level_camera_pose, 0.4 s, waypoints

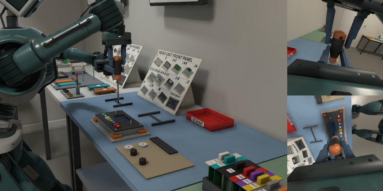R -109 216 1259, 0 100 1, -86 0 -51, 44. L -110 249 1262, 51 7 -86, -86 0 -51, 32. Base. Camera 507, 0 27 96, 100 0 0
R473554565500600501414500449044 L473562565551507414414500449032 B500500500

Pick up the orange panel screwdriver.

R473554565500600501414500448001 L473562565551506414414500449000
